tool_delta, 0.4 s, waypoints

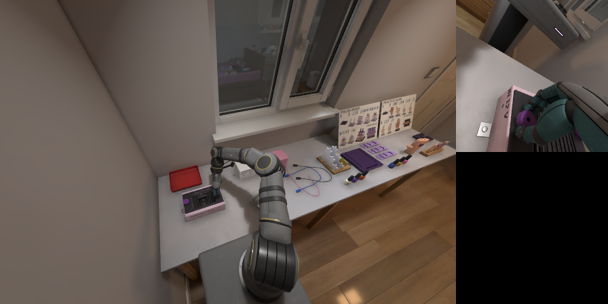R -54 727 443, 1 100 0, -18 0 -98, 24, tips 13 22 105, 21 57 106, 6 60 106. Base. Camera 819, 0 70 72, 100 0 0

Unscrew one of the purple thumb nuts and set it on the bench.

R500500500500499482482t501516495i498489497m499491497 B500500500
